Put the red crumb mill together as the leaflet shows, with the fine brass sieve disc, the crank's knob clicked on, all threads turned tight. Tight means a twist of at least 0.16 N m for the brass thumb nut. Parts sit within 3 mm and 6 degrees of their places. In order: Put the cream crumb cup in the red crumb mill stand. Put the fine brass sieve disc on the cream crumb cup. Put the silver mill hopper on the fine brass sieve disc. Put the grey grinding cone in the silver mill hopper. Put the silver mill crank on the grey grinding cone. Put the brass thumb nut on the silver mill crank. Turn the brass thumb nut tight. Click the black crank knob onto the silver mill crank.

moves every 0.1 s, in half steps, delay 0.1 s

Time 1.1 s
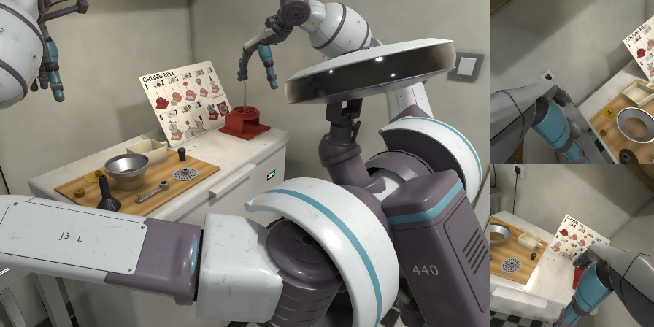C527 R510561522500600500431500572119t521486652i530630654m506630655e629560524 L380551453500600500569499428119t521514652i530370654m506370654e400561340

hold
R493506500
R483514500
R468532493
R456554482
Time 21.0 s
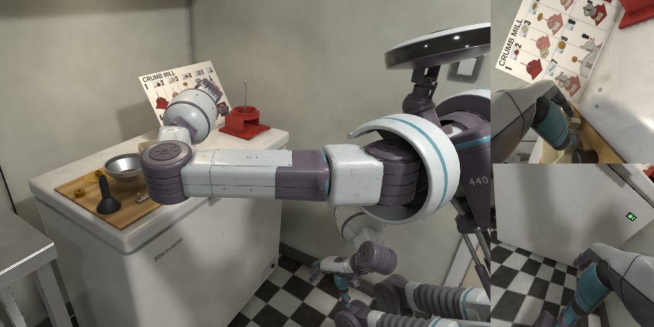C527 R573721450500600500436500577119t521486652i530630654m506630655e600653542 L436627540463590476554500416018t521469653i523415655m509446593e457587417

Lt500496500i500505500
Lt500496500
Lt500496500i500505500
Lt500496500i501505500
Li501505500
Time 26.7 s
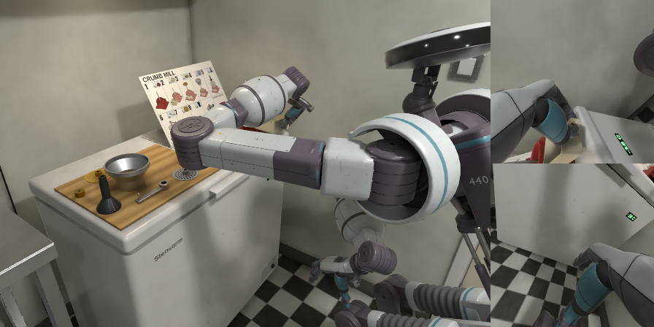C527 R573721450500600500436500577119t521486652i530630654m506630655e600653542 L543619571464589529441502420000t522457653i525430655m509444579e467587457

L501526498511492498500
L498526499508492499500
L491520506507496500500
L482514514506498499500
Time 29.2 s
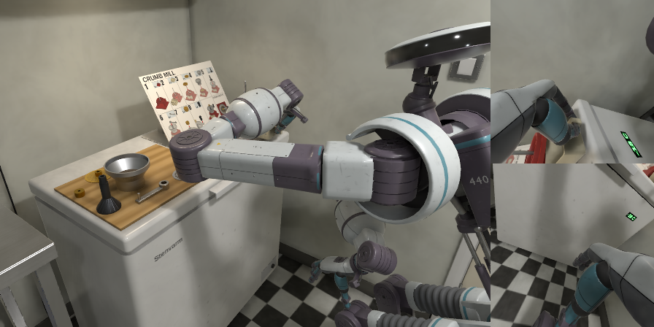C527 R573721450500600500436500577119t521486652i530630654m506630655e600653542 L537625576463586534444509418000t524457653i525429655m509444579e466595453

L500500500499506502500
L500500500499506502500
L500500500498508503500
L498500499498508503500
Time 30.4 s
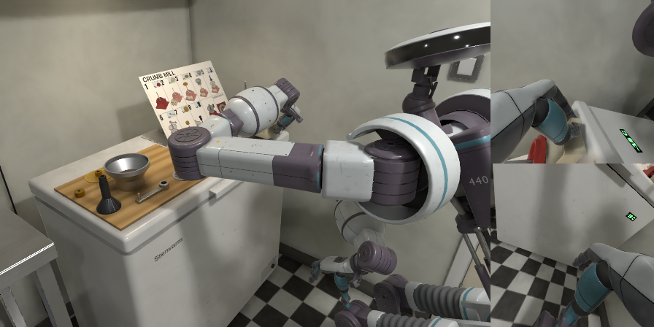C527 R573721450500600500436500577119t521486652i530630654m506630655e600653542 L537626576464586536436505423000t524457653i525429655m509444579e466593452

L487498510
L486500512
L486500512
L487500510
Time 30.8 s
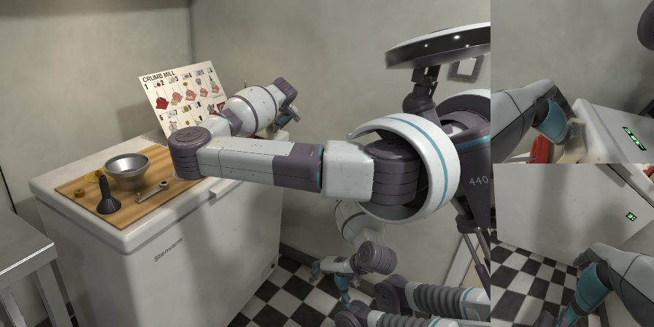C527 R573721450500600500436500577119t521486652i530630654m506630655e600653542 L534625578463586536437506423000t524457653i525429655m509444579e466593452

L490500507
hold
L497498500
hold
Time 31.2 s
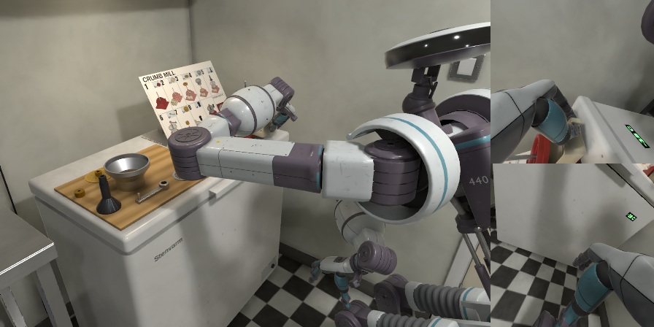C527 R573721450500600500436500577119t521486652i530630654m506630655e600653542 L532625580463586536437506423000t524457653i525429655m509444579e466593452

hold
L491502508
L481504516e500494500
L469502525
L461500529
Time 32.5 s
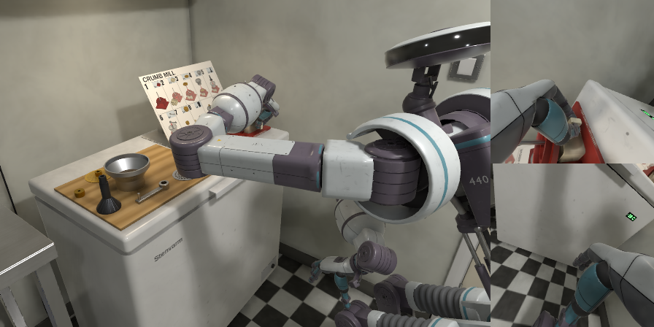C527 R573721450500600500436500577119t521486652i530630654m506630655e600653542 L517626591464586536436505423000t524457653i525429655m509444579e466592454

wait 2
Lt502486496i502515495
L499498502t501500500i500501500
Lt500501500i500499500
L497498500
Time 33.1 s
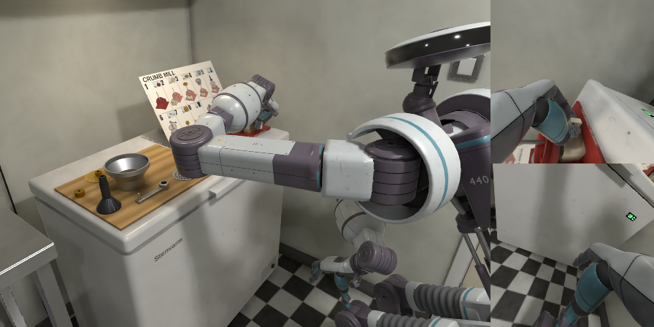C527 R573721450500600500436500577119t521486652i530630654m506630655e600653542 L517626592464586536436505423001t524458653i525428655m509444579e466592454

L498498499t500500499i500500499
L501494498t500501500i500500499
L505488496t499504500i499496500m500500501e498486499
L510478490t498509500i498489499m500501506
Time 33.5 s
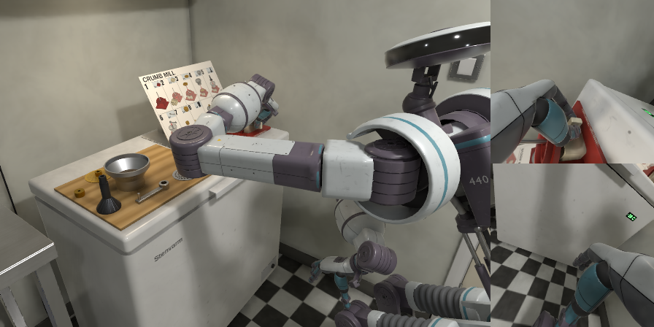C527 R572721450500600500436500577119t521486652i530630654m506630655e600653542 L516625592464586536436505423004t524460653i525427655m509444579e466592454

L518464483t498511500i498488500m500502509
L517454478498500499500t498508500i498491500m500502509
L492448467497496498500t499503500m500500507
L462448454495490494500m500500503
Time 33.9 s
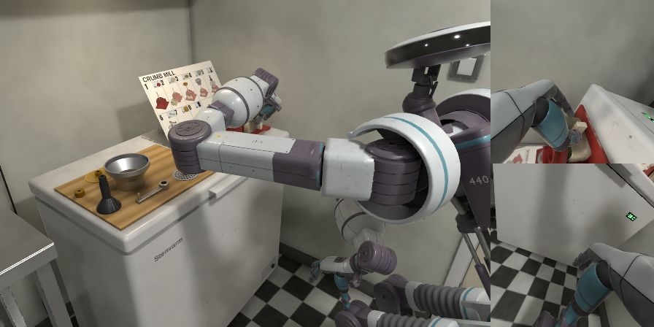C527 R573721450500600500436500577119t521486652i530630654m506630655e600653542 L519618588464586536436505423019t522470653i523415655m509446588e466588453

L435456444493486492500m500500503e479474442
L419458442493482490500m500500502e479474434
L411462442491480488500e480478430
L410464443491480488500e483484435
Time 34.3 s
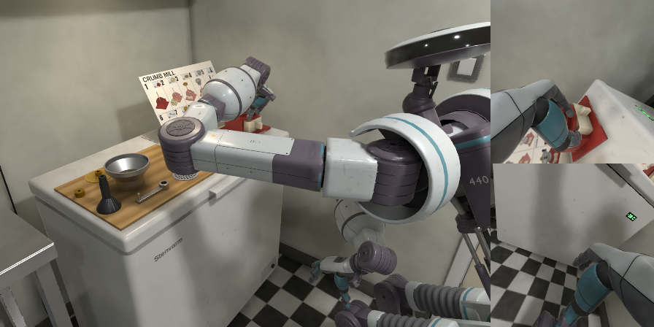C527 R572721450500600500436500577119t521486652i530630654m506630655e600653542 L508608577465589529444506417021t522471653i522413655m509446592e462583442

L409468445490478487500e487486440
L408470446491476486500e488486439
L407472444492474484500e492486444
L406476442492472484500e493488442
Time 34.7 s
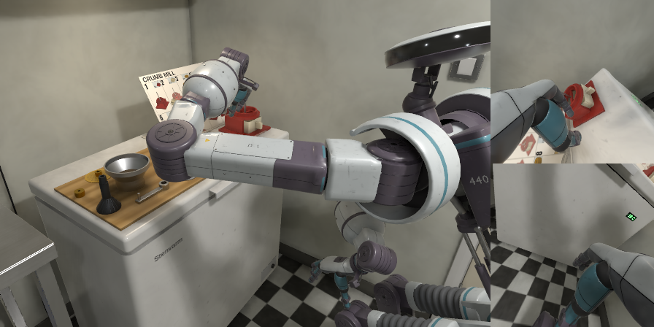C527 R572721450500600500436500577119t521486652i530630654m506630655e600653542 L489601565471594519459505409021t522471653i522413655m509446592e459580428

L405474444492472484500
L403478443493472482500
L403478446494472481500
L402482444494470481500e498494449
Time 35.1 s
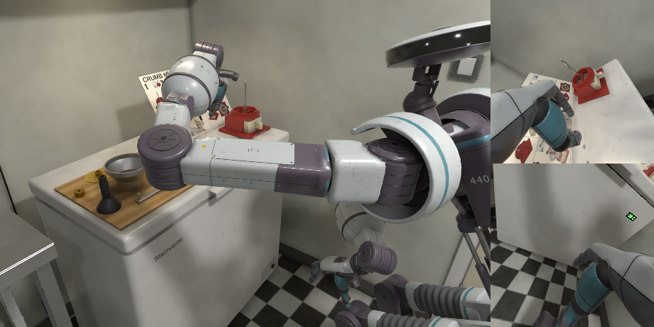C527 R573721450500600500436500577119t521486652i530630654m506630655e600652542 L469596552480598509479504402021t522471653i522413655m509446592e457578416

L403484443494470481500e499492454
L403484443497470480500e500496453
L401488442498470479500e501500458
L399490442500470480500e502500457
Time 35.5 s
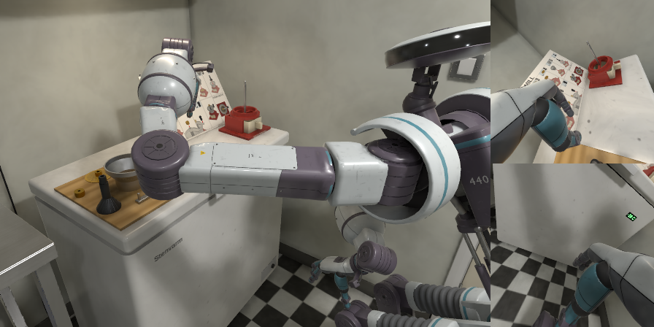C527 R573721450500600500436500577119t521486652i530630654m506630655e600653542 L449593539494600503501503400021t522471653i522413655m509446592e457577406

L401494442502470481500e503502460
L401496442502470481500e503504462
L400498440503470480500e503504465
L400502440504470481500e503504470
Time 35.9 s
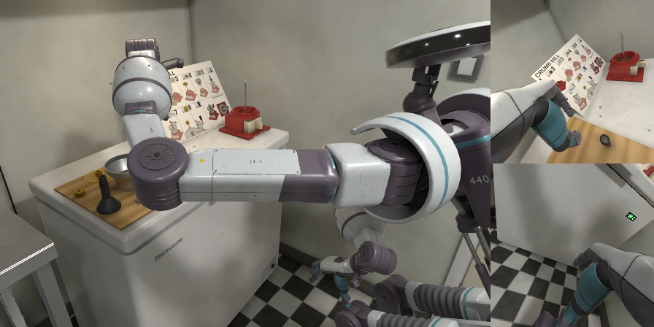C527 R573721450500600500436500577119t521486652i530630654m506630655e600653542 L429591526509600504523502403021t522471653i522413655m509446592e458578397

L403508440505472484500e504504468
L403512440506474485500e503504472
L404518441506474485500e503506475
L404524441508474486500
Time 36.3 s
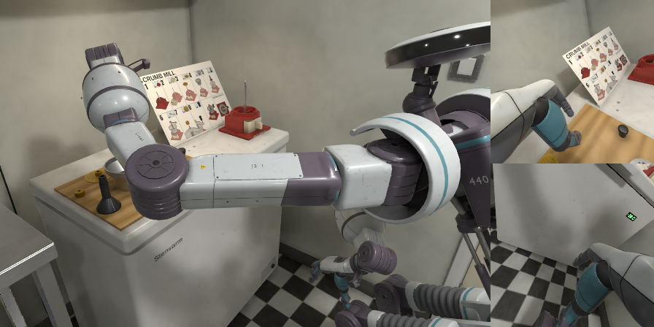C527 R573721450500600500436500577119t521486652i530630654m506630655e600653542 L408592514521597511543501410021t522471653i522413655m509446592e458579391

L407536444507476488500
L411546446507478488500
L420562450507480490500
L431576459507480490500
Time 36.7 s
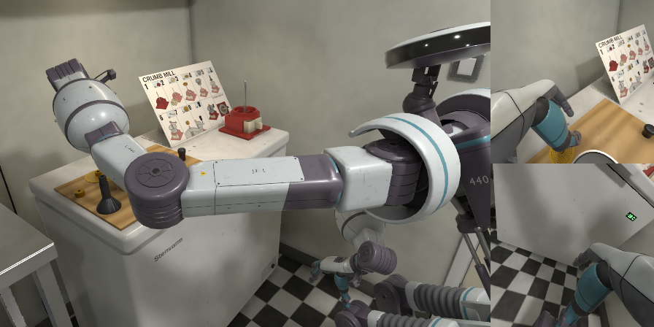C527 R573721450500600500436500577119t521486652i530630654m506630654e600653542 L389599502529593521558500419021t522471653i522413655m509446592e459582388

L451584469506484492500e504520481
L469584482505486494500e506518479
L486566492
L497542498503496500500
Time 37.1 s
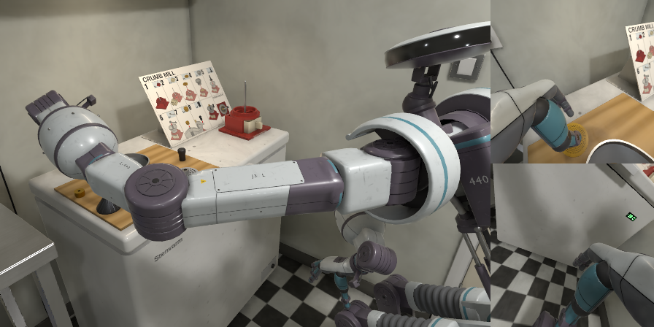C527 R572721450500600500436500577119t521486652i530630654m506630655e600653542 L378616495532590529568499426021t522471653i522413655m509446592e460586385

L501518498502498501500
hold
hold
hold
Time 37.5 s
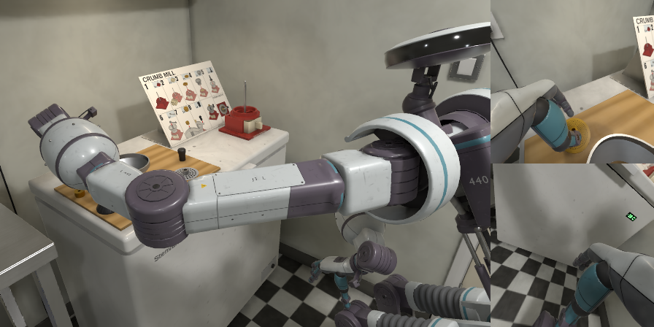C527 R572721450500600500436500577119t521486652i530630654m506630655e600653542 L377621495531590530569500428021t522471653i522413655m509446592e460588383

L500510503
L499520502500500497500
L499534502
L499542502
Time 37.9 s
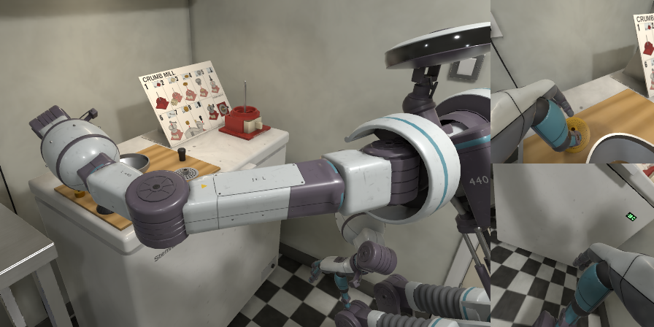C527 R573721450500600500436500577119t521486652i530630654m506630655e600653542 L377623495532590530569500428021t522471653i522413655m509446592e460588383

L500538500
L500526500
hold
L500504500
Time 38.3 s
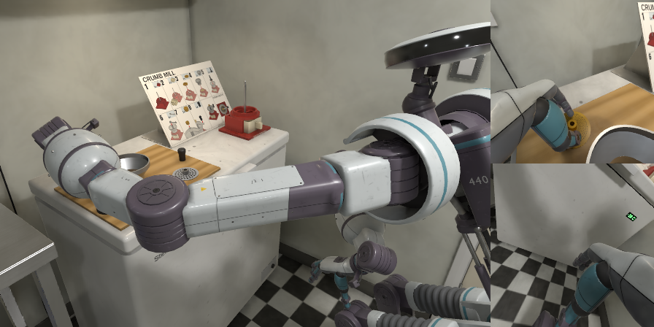C527 R572721450500600500436500577119t521486652i530630654m506630655e600653542 L377631495533590530569499428021t522471653i522413655m509446592e460591383

hold
hold
L500500497
L498500496
hold
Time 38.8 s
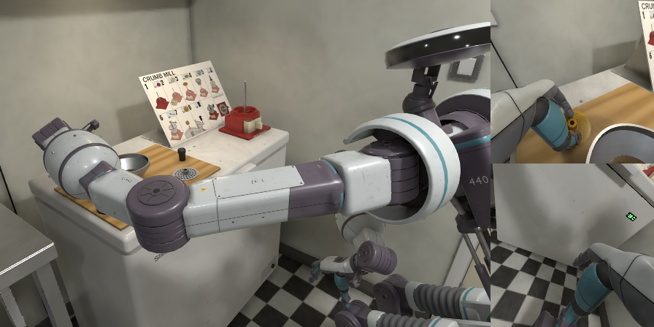C527 R573721450500600500436500577119t521486652i530630654m506630654e600653542 L377631495532590530569499428021t522471653i522413655m509446592e460591383

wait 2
Lt499498500i500503500
Lt500496500i501505500
hold
Lt500497500i501505500
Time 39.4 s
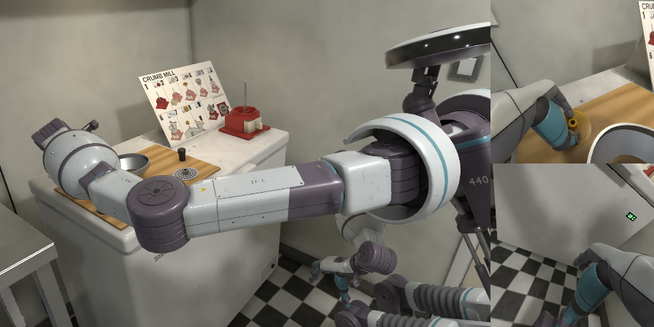C527 R573721450500600500436500577119t521486652i530630654m506630655e600653542 L377631495532590530569499428018t521469653i523416655m509446592e460591383

Lt500497500i500505500
Li500505500
Lt499497500i500505500
Lt500497501i500499500
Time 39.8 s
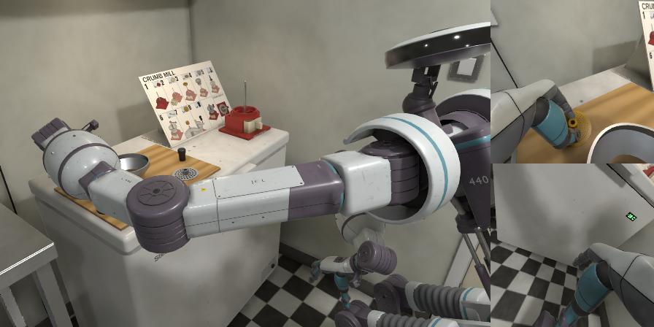C527 R573721450500600500436500577119t521486652i530630654m506630655e600653542 L377631495532590530569499428011t522465653i523421655m509446593e460591383

Lt500497501i500499500
Lt500496500
Lt500494500
Lt500494500
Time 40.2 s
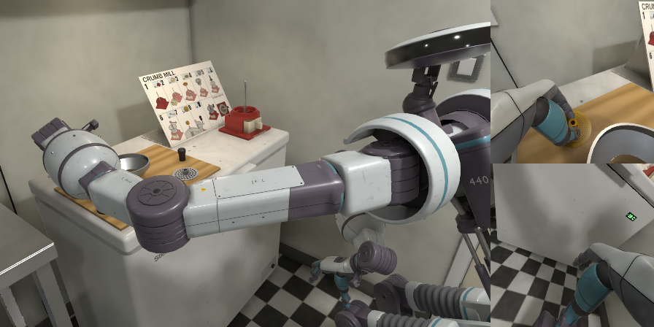C527 R573721450500600500436500577119t521486652i530630654m506630655e600653542 L377631494532590530569499428008t522461654i523421655m509446593e460591383

Lt499498499i500504499
Lt500495498i501508498m500500498
Lt500493498i501509498m500501496
Lt500495499i501505499
L500496500t500496499i501503499m500500496
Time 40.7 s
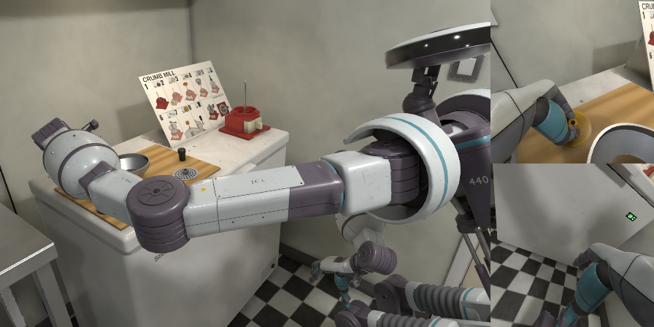C527 R573721450500600500436500577119t521486652i530630654m506630655e600653542 L377631495533590530569499428006t522460653i523422655m509446591e460591383

L500484500m500500496
L506470512i500504499
L517460530502504501500m500499498
L535454551502508501500e494482521
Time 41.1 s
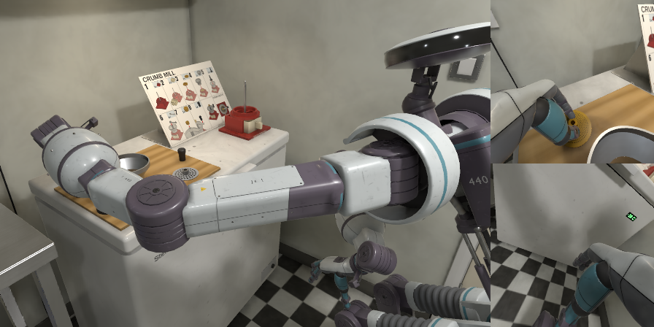C527 R572721450500600500436500577119t521486652i530630654m506630655e600653542 L377628495533590530569499428006t521460653i524422655m509447586e460590383

L551448565500512500500t501495499i501505499m500499499e494482528
L565446573500514500500t501494498i501506498m500500498e493488532
L572450574500516500500t501493498i501507498m500499497e493494537
L572452571500518500500i501508498m500500497e494492538
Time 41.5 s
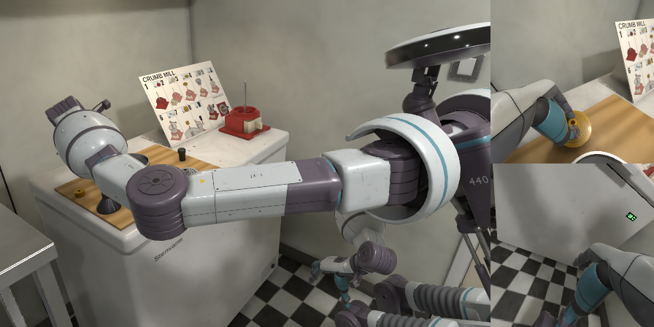C527 R573721450500600500436500577119t521486652i530630654m506630655e600653542 L387618508535590528563500422006t522460653i524422655m509445584e459587389

L574454572500520500500t501492498m500499497e495486541
L576454572500520500500
L578454573500522500500m500499498
L578456570500524500500
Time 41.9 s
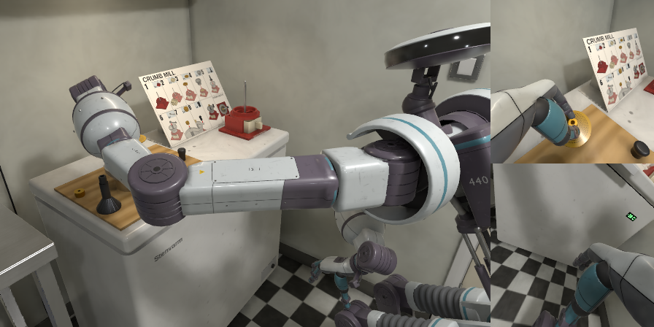C527 R572721450500600500436500577119t521486652i530630654m506630655e600653542 L403608523538590523552500415006t522460653i523422655m509444580e458585397

L578458570500524500500
L579458571500524500500e500484560
L579458571500524500500e501480566
L580458570501526498500e504484568
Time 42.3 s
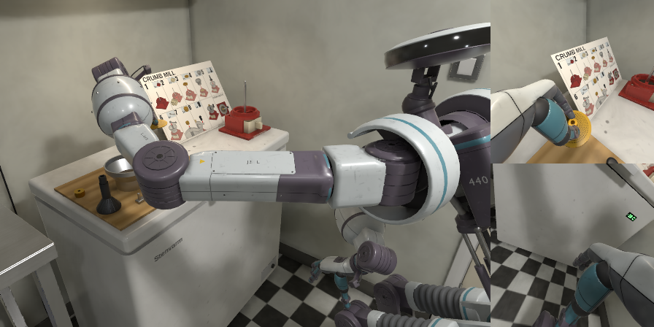C527 R572721450500600500436500577119t521486652i530630654m506630655e600653542 L420600538541590516536500407006t522460653i523422655m509444579e457583409

L582462571500526497500e507486575
L582462571500526500500e509484579
L582462571500524500500e512482578
L583462569500524500500e516484579
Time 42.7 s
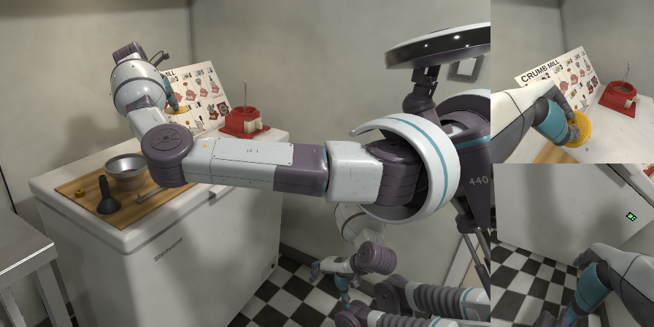C527 R573721450500600500436500577119t521486652i530630654m506630655e600653542 L437591553543590508518500402006t522460653i523422655m509444579e458580425

L583464569500524500500e520484584
L583462569500524500500e524478582
L584464568500524500500e527476585
L586468569500524500500e532480584
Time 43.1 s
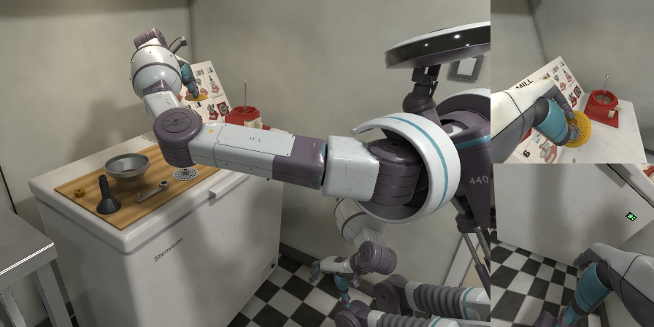C527 R572721450500600500436500577119t521486652i530630654m506630655e600653542 L455583568544590500500500400006t522460653i523422655m509444579e462575442

L586466569500522500500e537476585
L586470569500520500500e540476584
L588470570500520500500e547476585
L588474570500518500500e551478583
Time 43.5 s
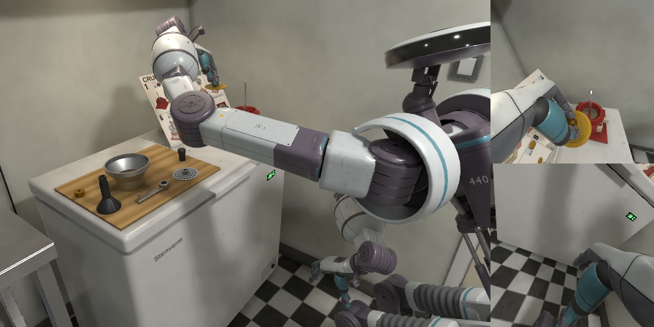C527 R572721450500600500436500577119t521486652i530630654m506630654e600653542 L473577582543590493484500401006t522460653i523422655m509444579e470571461

L589476568502516501500e552478578
L586484566502514501500e552480574
L579492561500512500500e553484569
L559506549500508500500e540496550
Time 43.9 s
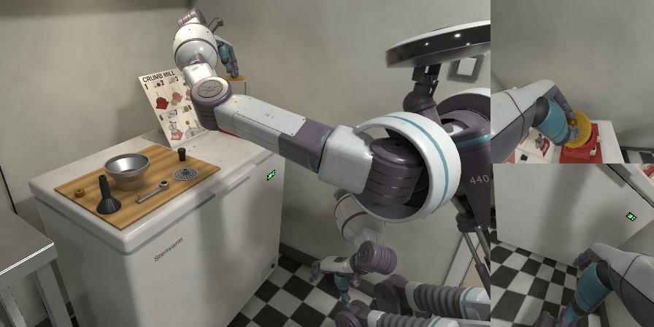C527 R573721450500600500436500577119t521486652i530630654m506630655e600653542 L491572597542590488471500404006t522460653i523422655m509444579e481566478

L534516528e517504525
L511518508500502500500e504506505
L500510500
L500500500
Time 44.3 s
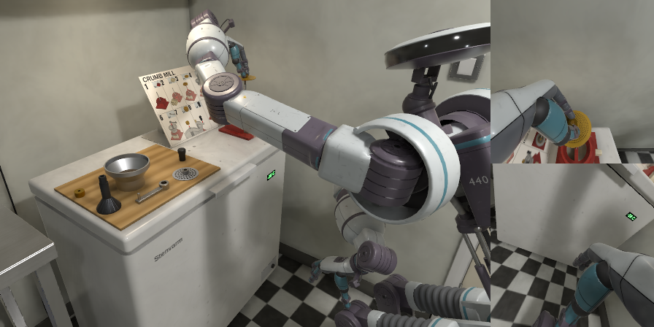C527 R573721450500600500436500577119t521486652i530630654m506630655e600653542 L500575604541590485467499405006t522460653i523422655m509444579e486566485

hold
hold
L500504500502500501500
L500508500504500501500
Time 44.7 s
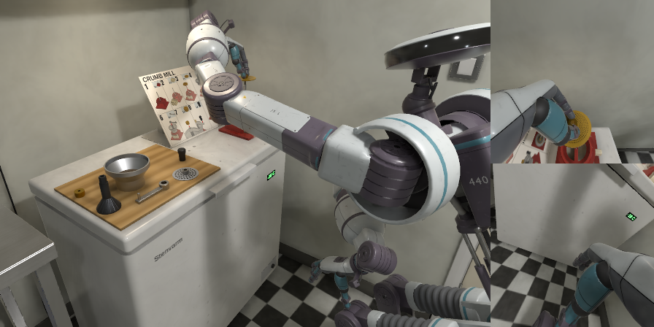C527 R573721450500600500436500577119t521486652i530630654m506630655e600653542 L500575604541590485467500406006t522460653i523422655m509444579e486566485

L502510501
L500512500
L503518500
L501524498t502492498
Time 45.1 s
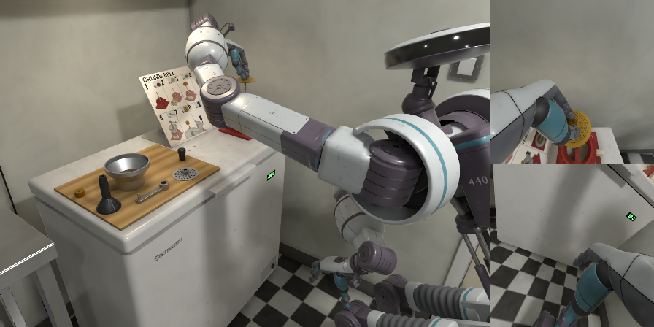C527 R572721450500600500436500577119t521486652i530630654m506630655e600653542 L500577604541590487467501406006t522460653i523422655m509444579e485568484

L500532500
L497542500
L499556502
L500566500
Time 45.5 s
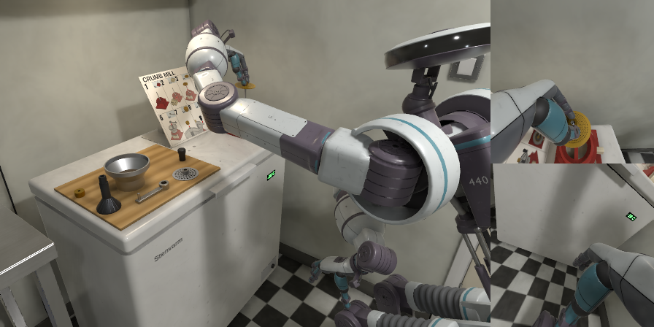C527 R573721450500600500436500577119t521486652i530630654m506630655e600653542 L500584604541590487467501406006t523460653i523423655m509444579e483572483

L500568500e488534489
L502566501e491532488
L503566500e491534488
L501566498
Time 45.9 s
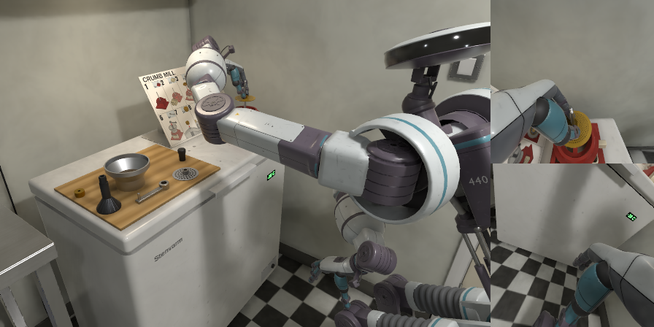C527 R572721450500600500436500577119t521486652i530630654m506630655e600653542 L500598604541590487467501406007t523460653i523423655m509444579e481580481

L500552500
L502538501
L502524501
L500518500
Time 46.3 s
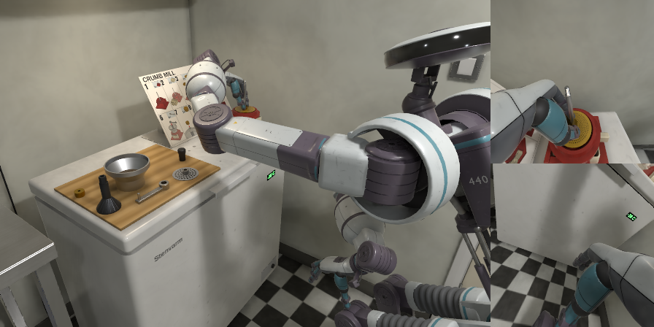C527 R572721450500600500436500577119t521486652i530630654m506630655e600653542 L500610604541590487467501406007t522460653i523423655m509444579e480587479

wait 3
Lt500496499i500504499
Lt501500500i500501500
L502498501t500501500i500499500
hold
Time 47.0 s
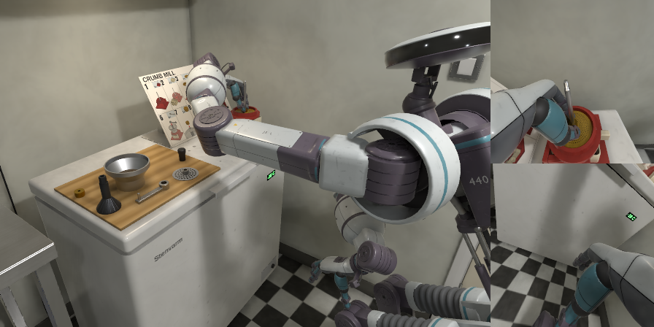C527 R573721450500600500436500577119t521486652i530630654m506630655e600653542 L500612604541590487467501406008t522462654i523422655m509444579e480588479

L500496500t500501500i500499500
L500494500i500498500
L494488501t500505500i499495500m500500501
L490478503t500508500i499493500m500501506
L482462507m500502509
